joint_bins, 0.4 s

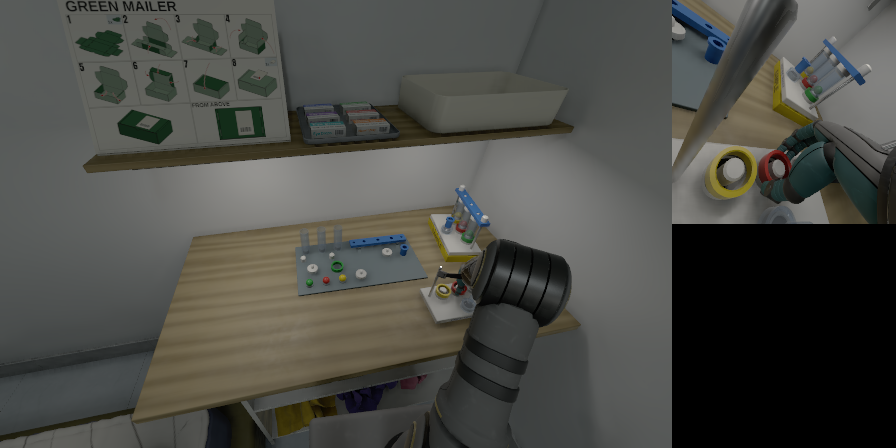R joints 33 33 -3 107 35 3 -34, 475 -282 45, 0 0 -100, 82 -58 1, 37, tips 12 13 104, 18 63 105, 3 63 105. Torso joints 527. Base. Camera 24 149 709, 76 -8 -64, -10 -99 0

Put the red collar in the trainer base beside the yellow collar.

116 120 114 128 127 138 133 133 128 124 128 128 132 128 128 132 128 128 128 128 128
